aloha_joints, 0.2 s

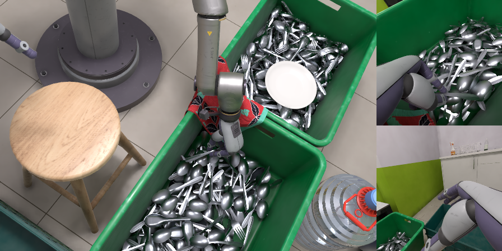R joints 1 55 143 8 -87 31, 505 -208 765, 59 45 -67, 74 -62 24, 106, tips 16 -12 136, 28 115 137, 6 116 138, -18 116 134. L joints 20 117 26 -56 5 57, 631 247 332, -7 -32 -95, -92 -36 18, 0, tips 17 -39 138, 23 -58 139, 5 -33 87, -11 -29 77. Camera 923 -72 1363, -35 24 -91, 30 94 13
[0.340, 2.042, 0.454, -0.970, 0.094, 0.997, 0.00, 0.017, -0.039, 0.138, 0.023, -0.058, 0.139, 0.005, -0.033, 0.087, -0.011, -0.029, 0.077, 0.018, 0.963, 2.504, 0.134, -1.526, 0.540, 1.00, 0.016, -0.012, 0.136, 0.028, 0.115, 0.137, 0.006, 0.116, 0.138, -0.018, 0.116, 0.134]

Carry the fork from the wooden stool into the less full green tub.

[0.336, 2.043, 0.446, -0.926, 0.100, 0.956, 0.00, 0.017, -0.037, 0.138, 0.023, -0.058, 0.139, 0.005, -0.033, 0.087, -0.011, -0.029, 0.077, 0.018, 0.963, 2.504, 0.134, -1.526, 0.540, 1.00, 0.016, -0.012, 0.136, 0.028, 0.115, 0.137, 0.005, 0.116, 0.138, -0.018, 0.116, 0.134]
